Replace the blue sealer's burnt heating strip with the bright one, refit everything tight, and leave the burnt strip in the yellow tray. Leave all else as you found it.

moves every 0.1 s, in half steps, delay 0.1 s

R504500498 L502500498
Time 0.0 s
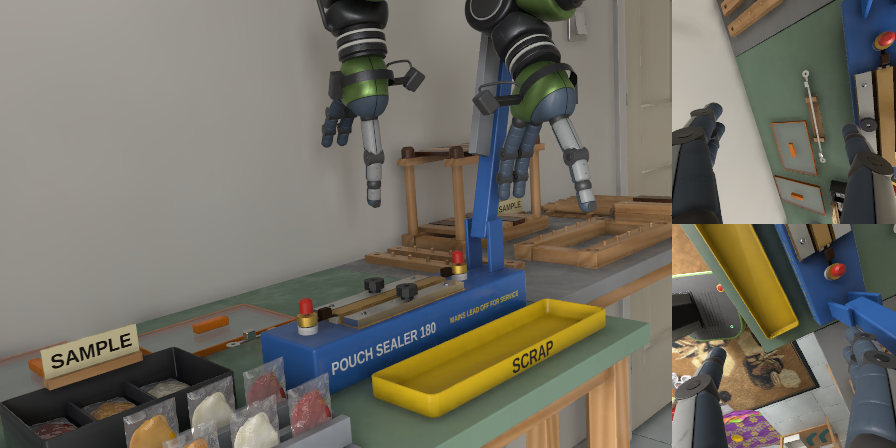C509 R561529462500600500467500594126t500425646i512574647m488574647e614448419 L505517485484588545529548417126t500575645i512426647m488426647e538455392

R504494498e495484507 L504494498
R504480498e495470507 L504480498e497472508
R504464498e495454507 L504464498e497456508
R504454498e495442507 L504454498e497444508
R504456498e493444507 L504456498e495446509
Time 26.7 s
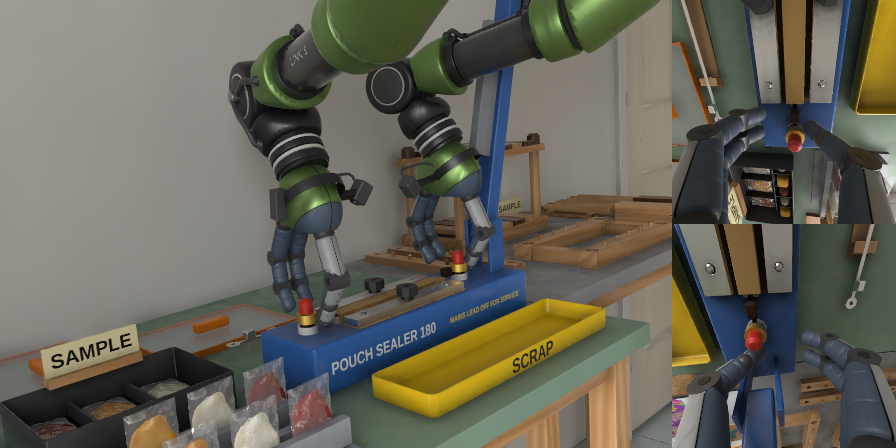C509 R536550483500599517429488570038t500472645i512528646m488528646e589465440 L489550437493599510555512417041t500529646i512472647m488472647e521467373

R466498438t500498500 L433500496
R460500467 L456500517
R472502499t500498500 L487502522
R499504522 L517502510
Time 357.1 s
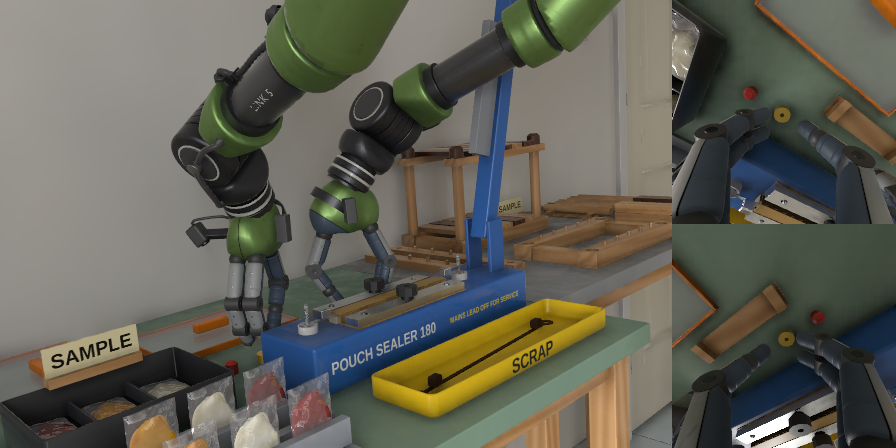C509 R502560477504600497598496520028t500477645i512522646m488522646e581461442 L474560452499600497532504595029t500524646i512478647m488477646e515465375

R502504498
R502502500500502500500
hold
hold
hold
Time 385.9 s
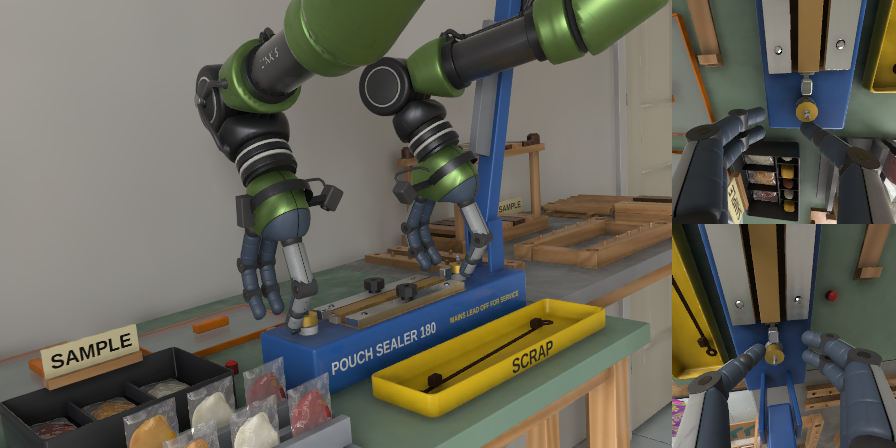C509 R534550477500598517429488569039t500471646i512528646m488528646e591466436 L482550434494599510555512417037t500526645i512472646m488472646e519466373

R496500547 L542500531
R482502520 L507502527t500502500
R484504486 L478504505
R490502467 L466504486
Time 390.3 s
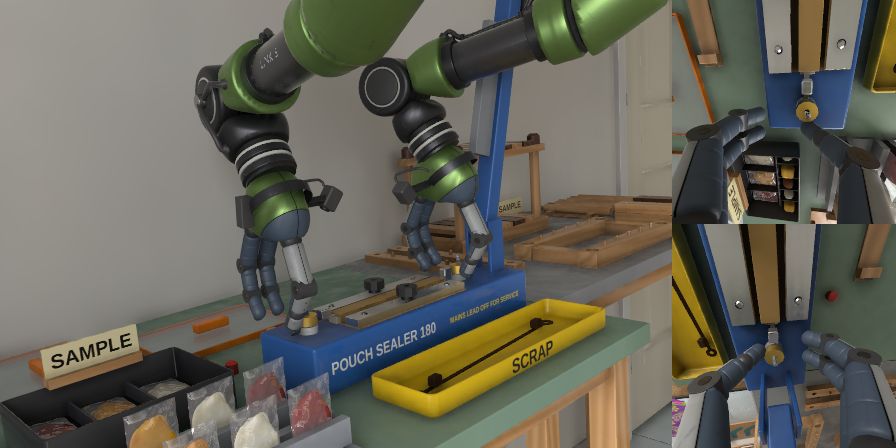C509 R534551477500598517429488569039t500471646i512528646m488528646e591466436 L482551434494599510555512417037t500527645i512472646m488472646e519466373

R496500547 L542500531
R482502520t500499500 L507502527
R484504486 L478504505
R490502465 L466502486
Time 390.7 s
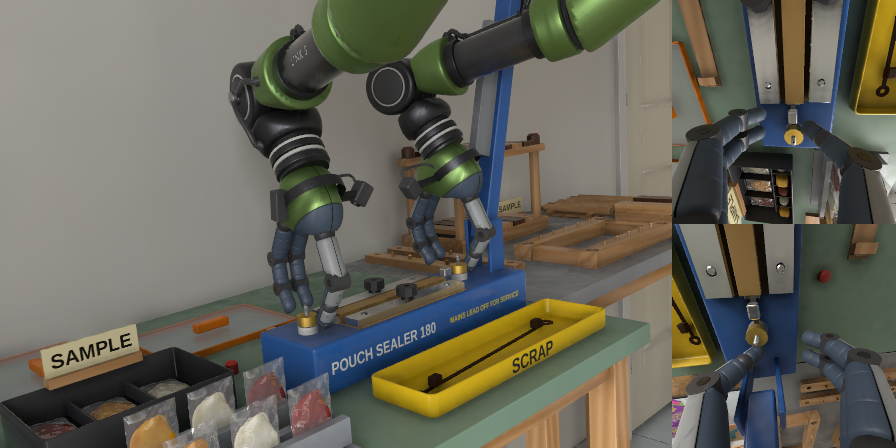C509 R535550483500599517429488570040t500471645i512528646m488528646e589465440 L489550438493599510555512417040t500529645i512472646m488472646e521466373

R489502457 L460502487
R476500455 L455500495
R471500459t500502500 L452502500t500494499
R476500465t500504499 L454502500t500491499
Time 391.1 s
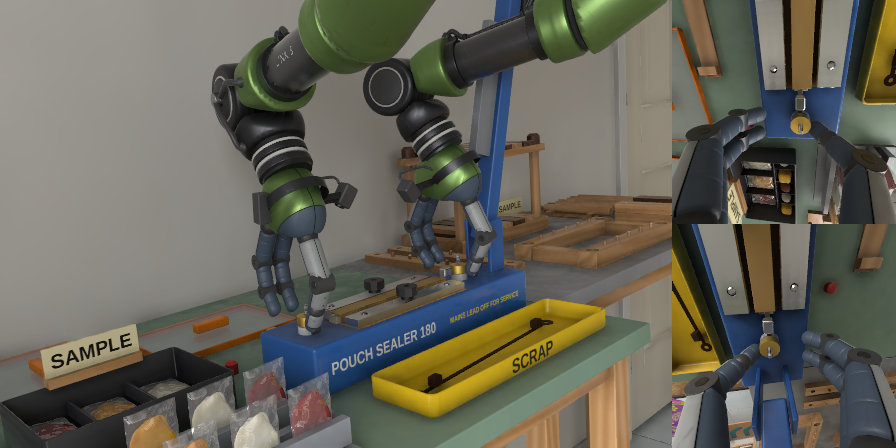C509 R534550478500598517429488569043t500467646i512528646m488528646e590465437 L484550436493599510555512417046t500535646i512472646m488472646e519466374

R487502477t500504499 L468502498t500490499
R498502486
Rt500501500 Lt500500501
Rt500499500 L504500498t500502500
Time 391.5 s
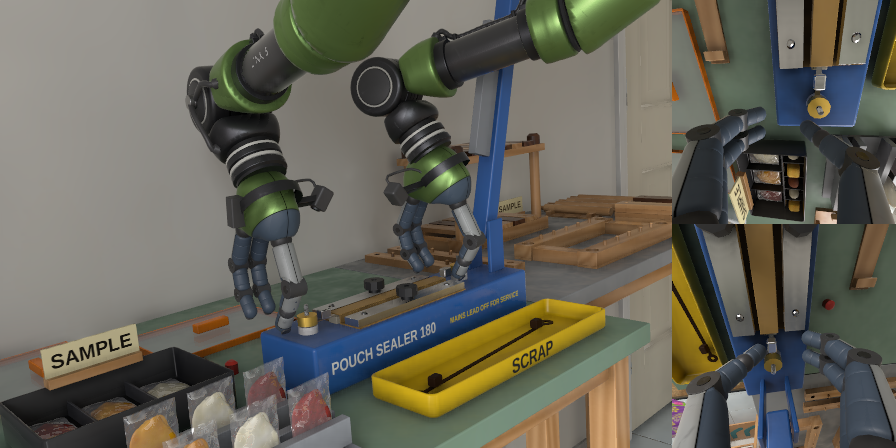C509 R530550474500598517429488569039t500472645i512528646m488528646e589465436 L479550436494599510555512417037t500526645i512472646m488472646e517465376

Lt500503500
R502502498
Rt500504500i500496500m500496500 L501502496500492500500t500496500i500504500m500504500
R510504499498500500500m500495500 L513504476500458500500
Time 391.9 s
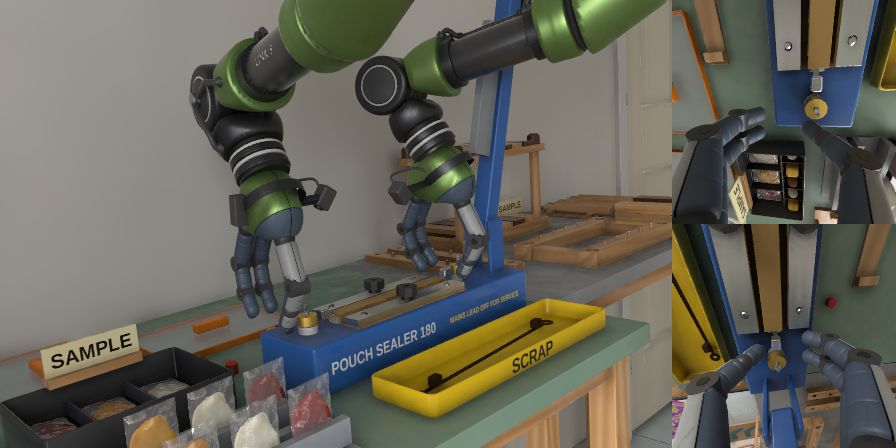C509 R531550474500598517429488570040t500471645i512528646m488528646e590466436 L479550436493599510555512417040t500529645i512472646m488472646e517465376

R520504496i500496500 L531504458498418498500i500504500m500504500
R530504496496502499500t500501500i500499500m500499500 L551504459498386498500t500499500i500501500m500501500
R532502498t500504499i500497499m500497499 L564502476498374496500t500496499i500503500m500503500
R527502505496502499500t500502500i500498500m500499500 L552502500500386496500t500499500i500500501m500501500
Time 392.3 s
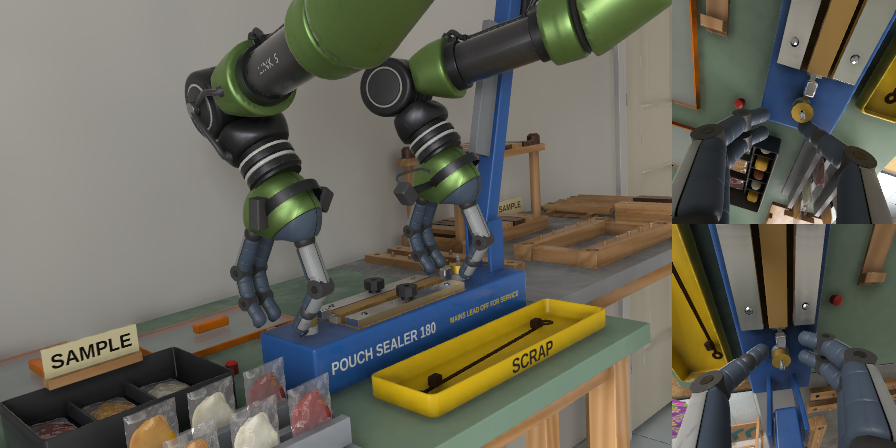C509 R534551474500599516429489570032t500475645i512524646m488523646e591466435 L483551431490599506583512446032t500524645i512476646m488476646e520467370

R517504510m500498500 L534502514500406496500t500496499i500503500m500503500
R507504511498502500500t500504499i500497499m500496499 L514502516500438496500t500500501i500501500m500501500
Rt500501500i500500501m500499500 L505502511t500498500i500502500m500502500
Rt500504499i500497499m500497499 Lt500501500i500501500m500500501
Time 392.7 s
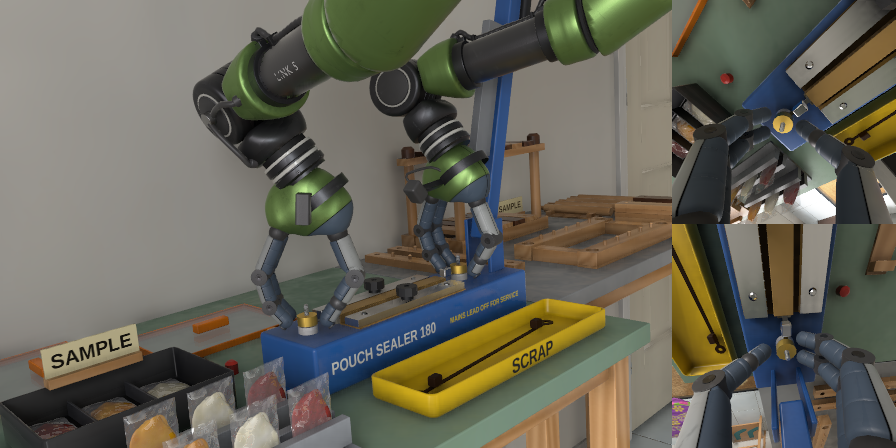C509 R536551475501599514430490571026t500478645i512521646m488520646e593467436 L489551433490600501599510491027t500522645i512478646m488478646e523469365

Rt500498501i500501501m500502501 Lt500501500i500500501
Li500499500m500499500
hold
Rt500503500i500497500m500497500 Lt500497501i500505500m500505500
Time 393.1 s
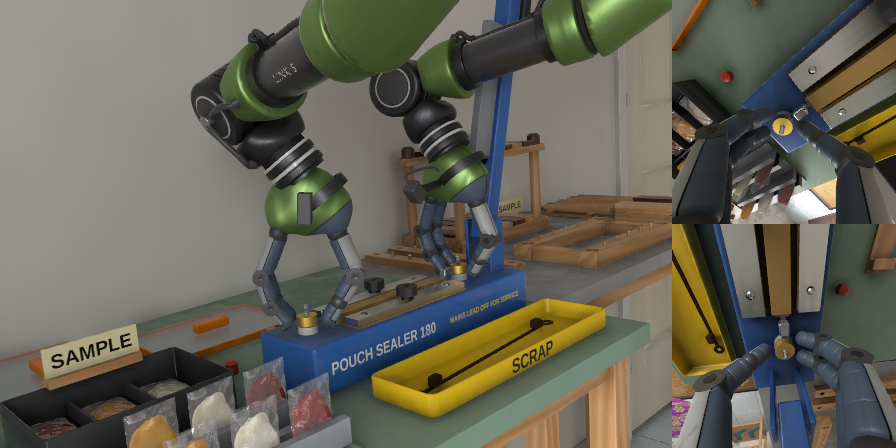C509 R536551475501599514430490571027t500478645i512522646m488521646e593467436 L489551433491600500599509494028t500523645i512478647m488478647e523469365

Rt500504500i500495500m500495500 Lt500496500m500505500
Rt500504500 Lt500495500i500505500m500505500
Rt500504500i500495500m500495500 Lt500494500i500506500m500506500
Rt500504500i500495500m500495500 Lt500495500i500506500m500505500
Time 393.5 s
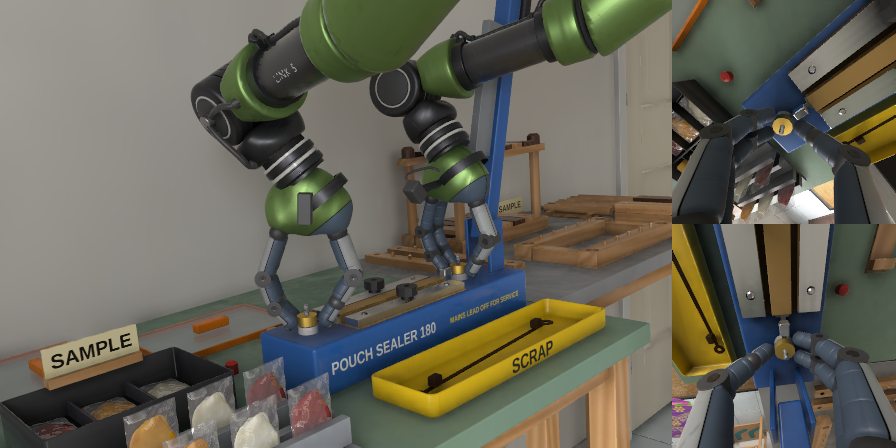C509 R536551475501599514430490571019t500481645i512518647m488517647e593467436 L489551433491600500599509494019t500519645i512482647m488483647e523469365

Rt500504500i500495500m500495500 Lt500495500i500506500m500505500
Rt500499500i500495500m500495500 Lt500501500i500506500m500506500
Rt500501500i500499500m500499500 Lt500492496i500507497m500506497
Rt500516493i500489495m500488495 Lt500477488i500518491m500517492
Rt500530484i500478489m500478489 Lt500464477i500528484m500527485
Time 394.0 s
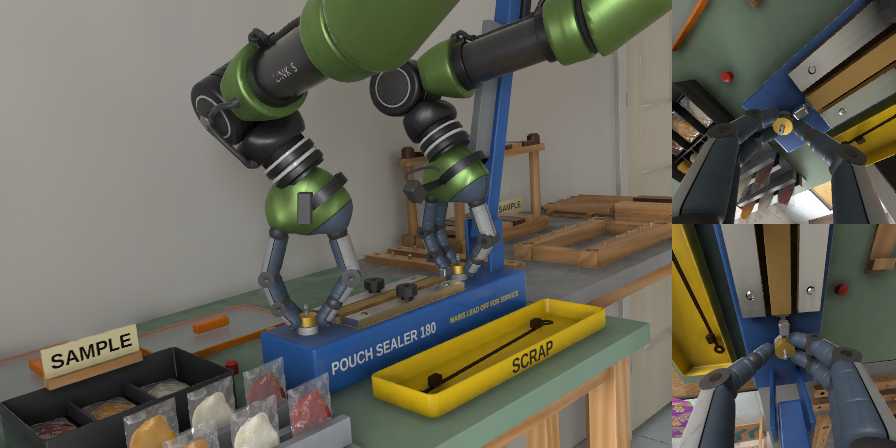C509 R536551475501599515430490571015t500482646i512514647m488514647e593467436 L489551433490600501599510494013t500517646i512487648m488487647e523469365

R502502498500504500500t500538474i500471483m500470483 L502500498500508500500t500462475i500530483m500529484
R500500500500532500500t500536476i500471484 L500500498500546502500t500464476m500528484
R498500500500562500500 L500500496500592502500t500465477i500530483
R498498500500588500500t500534478i500470483 L498500496500630500500
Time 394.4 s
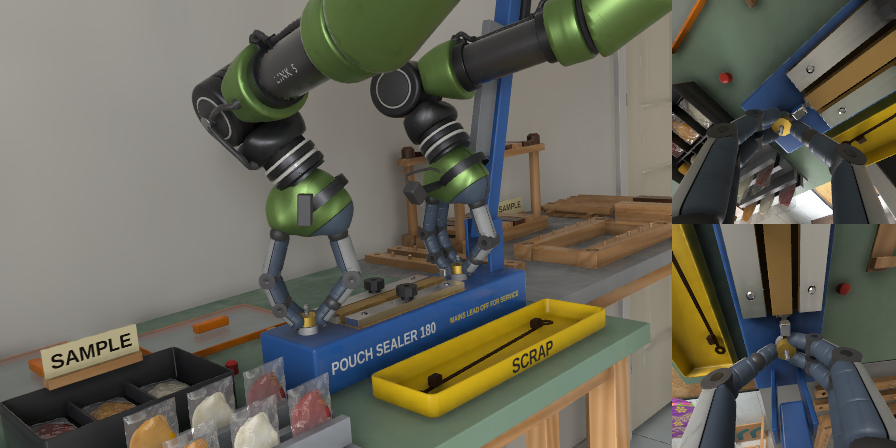C509 R537551475501599514433490573008t500487643i512512646m488512646e593467436 L489551433490600501599510489008t500513644i512488646m488489646e523469366

R498498500500596500500 L498500496500640498500
R498498500500576500500 L500498498498610498500
hold
hold
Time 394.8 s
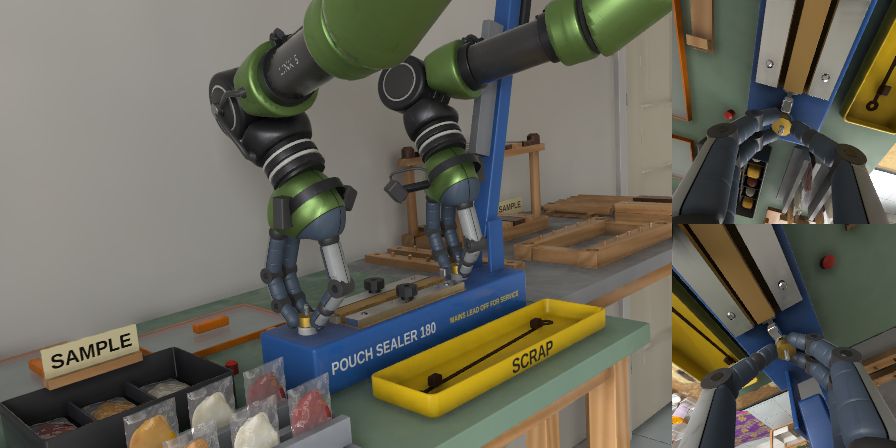C509 R536551475507599513471490595008t500487643i512512646m488512646e594467437 L489551433493599507572510431008t500514644i512488646m488489646e521468370

hold
R502498500500504500500
hold
hold
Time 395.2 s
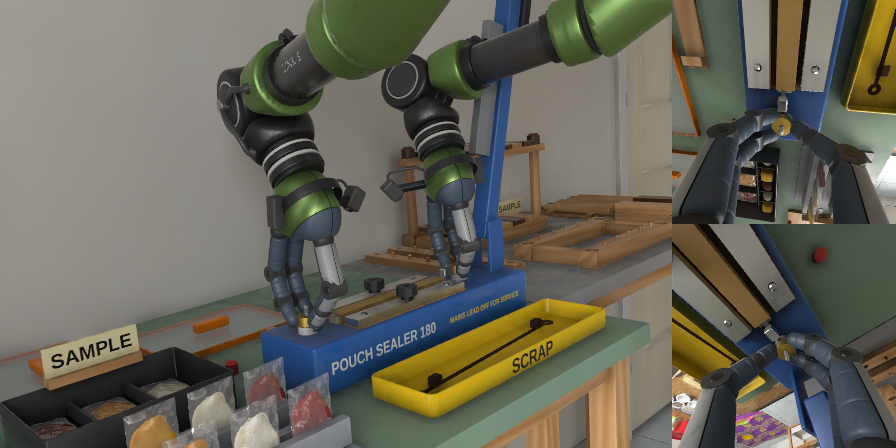C509 R536551475508599512479490597008t500487643i512512646m488512646e594467437 L489551433494600507563510423009t500514644i512487646m488489646e522467371

Rt500526485i500477488m500477488 Lt500472484i500524487m500521489
Rt500510496i500492497m500492497 Lt500490496i500509497m500508497
Rt500499500i500501500m500501500 Lt500501500i500499500m500499500
Rt500498500i500502500m500502500 Lt500502500i500498500m500498500
Rt500497500i500504500m500503500 Lt500503500i500497500m500497500
Rt500497500i500504500m500504500 Lt500503500i500496500m500496500
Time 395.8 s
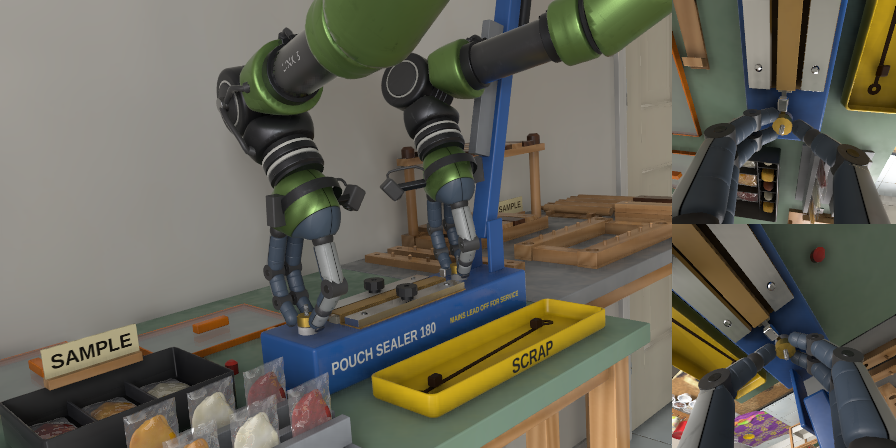C509 R536551475508599512480490597014t500483644i512514646m488514646e594467437 L489551433494600507563510423014t500517644i512485647m488487646e521467371

Rt500494501i500508500m500508500 L502502498t500507500i500493500m500492500
Rt500493501 Lt500507501m500491500
Rt500497501m500505500 Lt500503501m500493500
Rm500502500 Lm500497501
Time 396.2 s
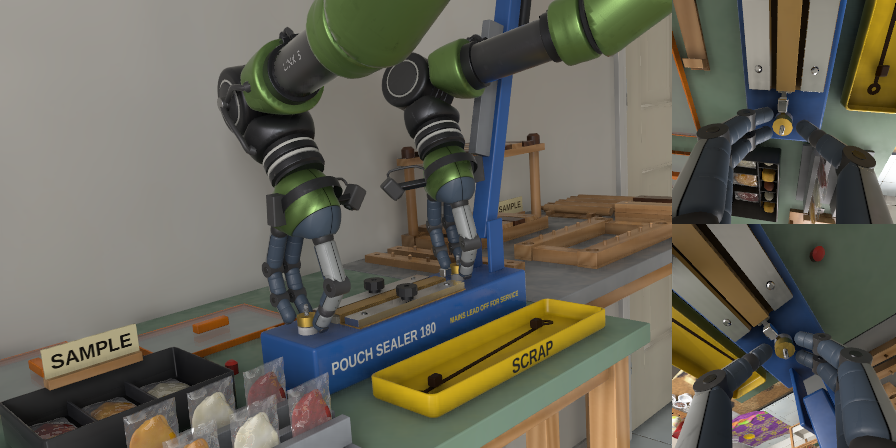C509 R536551475508599512480490598027t500477645i512521646m488521646e594467437 L489551433494600507562509422028t500523645i512479647m488479646e521467371

Rt500500501 Lt500499500
Lm500501500
R500502500500494500500 L502502500500494500500
R502502500500468500500 L502502500500454500500
R502502500500436500500 L502502502500408500500
R504502498500412500500 L500502502500370500500
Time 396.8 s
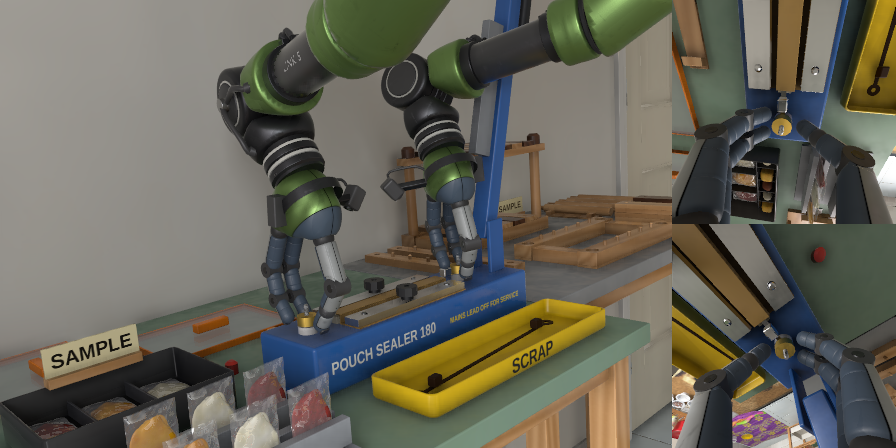C509 R536551475508599512477490597028t500477646i512522646m488522647e594467437 L489551433494600507566509425028t500523645i512478647m488478647e521467371

R504502498500404500500 L502500500500360500500
R504500498500426498500 L504500500500392500500
hold
L504500498502472498500
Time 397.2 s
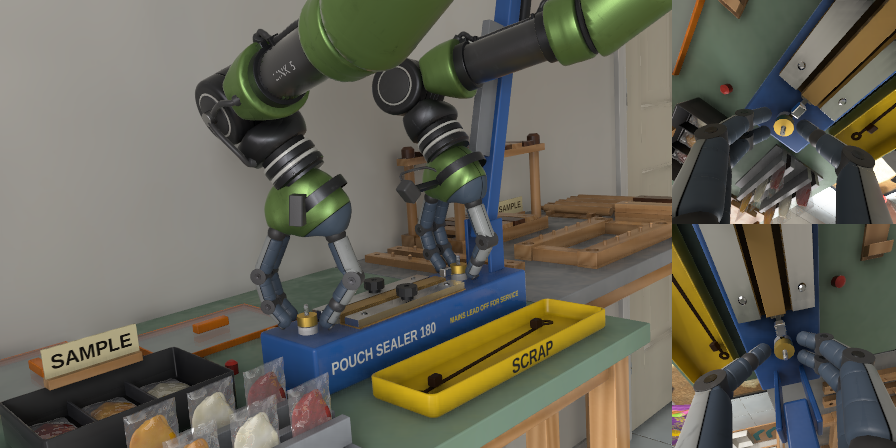C509 R536551475501599514436490576028t500477646i512522646m488522647e593467436 L489551433490599501598510482028t500523645i512478647m488478647e522468366

hold
hold
L500502500500500500500
hold
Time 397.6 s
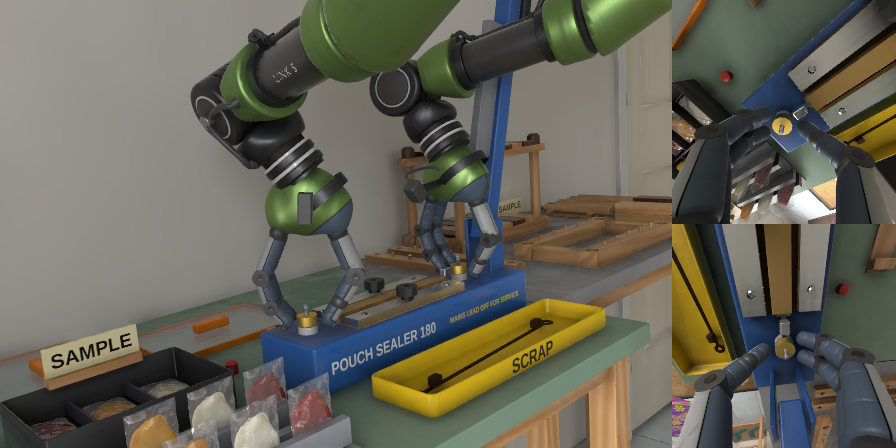C509 R536551475501599514430491571028t500477646i512522646m488522647e593466436 L489551433491600501599509494028t500523645i512478647m488478647e523469365

hold
R502502498t500505499i500497500m500496500 Lt500497500i500505499m500504500
Rt500506499i500496500m500495500 Lt500496500i500506499m500505500
Rt500506500 Lt500496500i500506500
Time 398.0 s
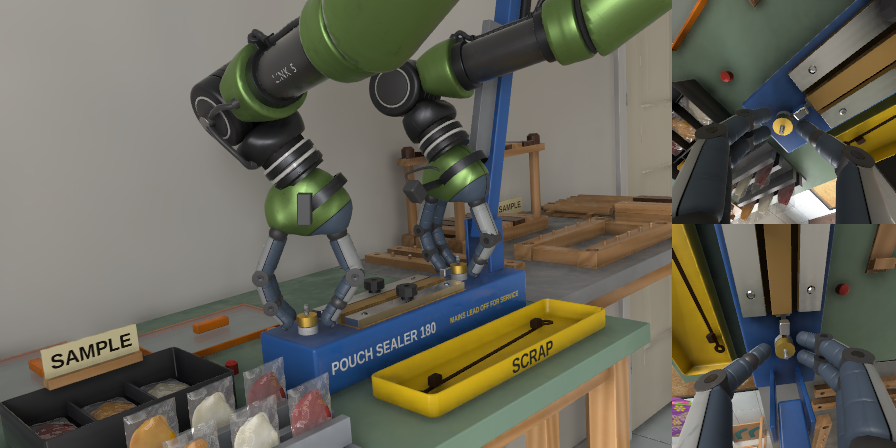C509 R536551475501599514430491571025t500479646i512521646m488521647e593466436 L489551433491600500599509494025t500521645i512480647m488479647e523469365

Rt500505500i500496500m500495500 Lt500496500i500505500m500505500
Rt500504500i500496500m500495500 Lt500496500i500504500m500505500
Rt500499500i500496500m500495500 Lt500496500i500505500m500505500
Rt500499500i500496500m500495500 Lt500501500i500505500m500505500
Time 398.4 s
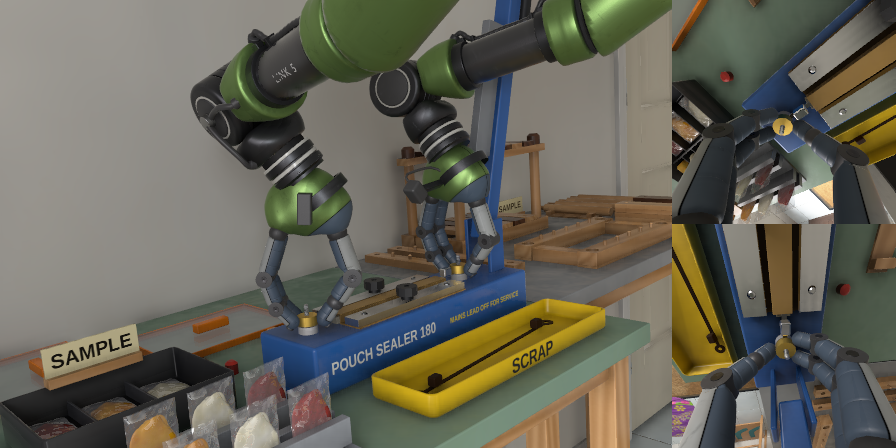C509 R537551475501599514430491571015t500484646i512517646m488515647e593466436 L489551433491600500599509494015t500517645i512485647m488485647e523469365

Rt500501500i500501500m500499500 Lt500499500i500501500m500501500
Rt500517493i500490496m500489495 Lt500485493i500511495m500511495
Rt500531483i500479490m500479489 Lt500470484i500522489m500522489
R500502498500504502500t500538474i500470484m500470483 L502502498500508500500t500462474i500529483m500529483
R498500500500532502500t500536476i500472485 L502500498500546502500t500464476
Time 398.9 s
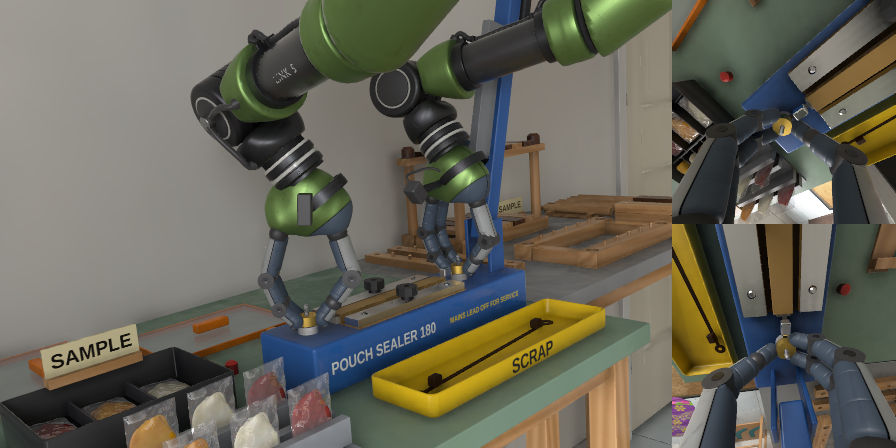C509 R537551475501599514430491571010t500486644i512514645m488513646e593467436 L489551433491600500599509494010t500514644i512488646m488488646e523469365

R496500500500564502500t500534477 L500500496500592502500t500466478i500530484m500528485
R496498500500590500500 L498500496500630500500i500530483
R496498500500598500500t500534478 L498500496500642498500
R498498502500576500500 L500498498498610498500
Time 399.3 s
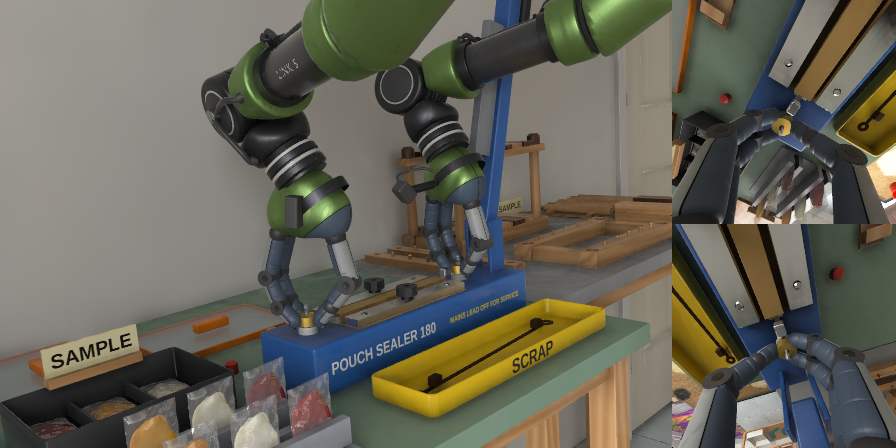C509 R537551475505599514455490589009t500487643i512513645m488513646e593466437 L489551433491599505587511452009t500514643i512487646m488489645e522468368

hold
Li500534481m500523487
Li500536479m500515491
Li500537479m500512493
